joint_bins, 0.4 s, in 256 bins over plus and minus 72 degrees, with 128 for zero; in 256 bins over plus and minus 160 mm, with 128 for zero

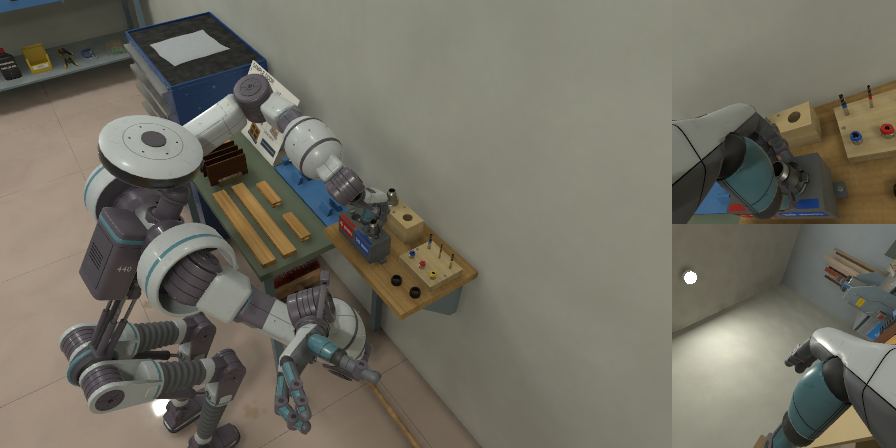R joints 77 33 61 139 -54 -59 67, 109 -775 450, 2 -99 16, -97 2 23, 119, tips 21 -14 152, 30 130 154, 6 130 154. L joints 147 -2 -98 97 75 -93 112, 658 -267 111, 0 0 -100, -97 -25 0, 34, tips 21 -30 153, 34 -84 154, 9 -85 154. Torso joints 274. Camera -142 -1095 1217, 45 57 -69, 78 -63 -1

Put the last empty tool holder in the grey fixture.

128 128 128 128 128 128 128 255 128 128 128 128 128 128 128 128 128 130 130 132 126 130 126 123 81 128 126 128 128 129 128 128 129 128 128
